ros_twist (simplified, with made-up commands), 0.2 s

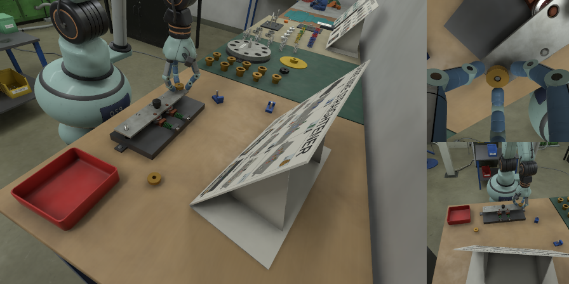R 301 39 67, 0 0 -100, -94 -33 0, 37, tips 0 -27 146, 23 14 146, -23 13 147. Base. Camera 650 -495 423, -26 68 -68, 88 45 12

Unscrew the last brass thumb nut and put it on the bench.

twist: {linear: {x: 0.000, y: 0.000, z: 0.000}, angular: {x: 0.00, y: 0.00, z: 0.00}}
gripper: {position: 0.030}
thumb: {thumb_x: 0.000, thumb_y: 0.022, thumb_z: 0.000}
index: {index_x: -0.014, index_y: -0.011, index_z: 0.001}
middle: {middle_x: 0.019, middle_y: -0.010, middle_z: 0.000}
cmd_vel: {linear: {x: 0.000, y: 0.000}, angular: {z: 0.00}}
